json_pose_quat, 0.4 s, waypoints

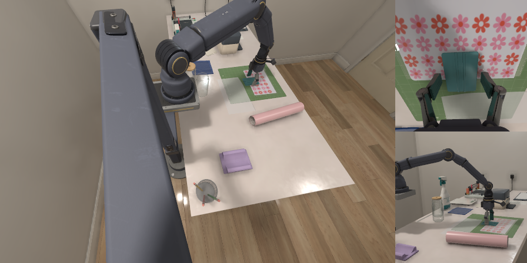R 594 250 18, 0 0 -100, -1 -100 0, 81. Camera 121 -397 637, 8 46 -89, 99 -17 0
{"arm": {"position": [0.594, 0.250, 0.018], "rotation": [0.000, -1.000, 0.004, -0.002], "gripper": 0.081}}

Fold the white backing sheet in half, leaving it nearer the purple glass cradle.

{"arm": {"position": [0.550, 0.227, 0.068], "gripper": 0.096}}
